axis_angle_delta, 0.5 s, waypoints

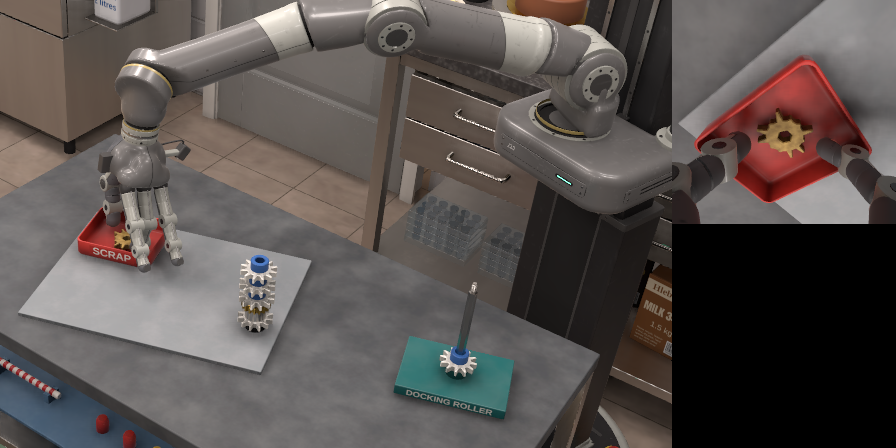R 773 -333 42, 16 -1 -99, 5 100 0, 61, tips 0 -43 176, 30 123 159, 0 41 177, -30 122 159. Camera 1533 1015 1154, -56 -60 -57, -78 62 10

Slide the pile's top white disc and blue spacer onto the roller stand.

position: -1.1 4.7 6.8; rotation: 0.09 -0.64 0.76 5.1; gripper: 6.8; thumb: 0.0 -0.4 0.0; index: 0.0 0.1 -0.1; middle: 0.0 0.4 0.1; ring: 0.0 0.3 -0.3
